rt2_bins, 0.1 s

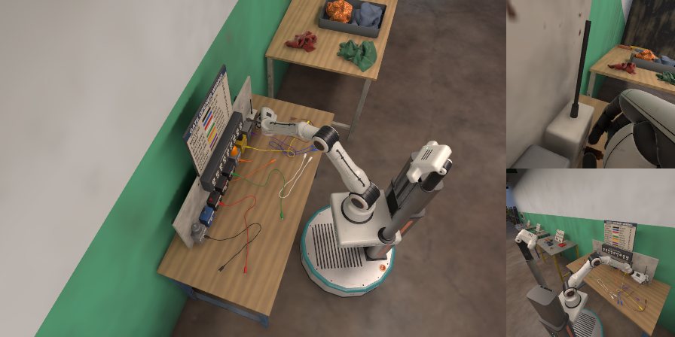R 558 -644 47, 35 -28 -89, -37 -92 14, 6, tips 23 46 155, 25 84 158, 9 63 92, -14 60 82, -31 58 74. Base. Camera 560 721 1819, 2 -50 -87, -100 5 -5

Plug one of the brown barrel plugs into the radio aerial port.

0 128 128 128 128 128 128 242 128 128 128 128 128 128 128 128 130 128 128 130 128 127 129 128 128 128
